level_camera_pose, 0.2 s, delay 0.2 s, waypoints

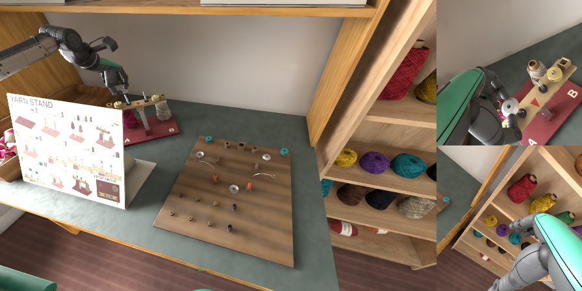R 428 74 139, 0 100 0, 21 0 98, 96, tips 15 -12 123, 21 106 124, 4 106 125, -13 107 122, -28 104 102. L -345 292 581, 8 100 -1, -1 -1 -100, 15, tips 17 -25 107, 17 -67 108, 7 -44 65, -10 -42 58, -22 -41 53. Base. Head 12 39. Camera 509, -1 70 72, 100 2 0
R607518285500600500521500598096t500500500i500500500m500500500r500500500l500500500 L414573395508600499499499400015t500500500i500500500m500500500r500500500l500500500 B500500500 E500500

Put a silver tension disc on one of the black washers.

R607519285500600500521500598096 L414574395509600500498500400012t500498499i500504498m500500502r501500501l501500502 E501500
